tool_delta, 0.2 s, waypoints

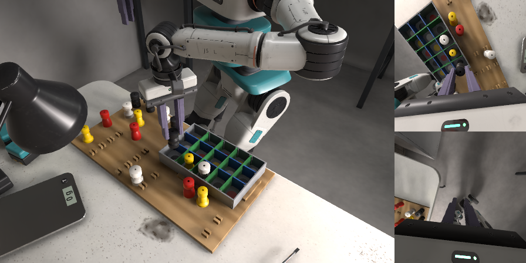R -265 459 1111, 0 100 0, 46 0 89, 24. L -70 542 580, 0 100 0, -88 0 -47, 29. Base. Camera 669, -1 68 73, 100 1 0

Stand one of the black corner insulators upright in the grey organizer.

R500500500 L500500501500500500471 B500500500
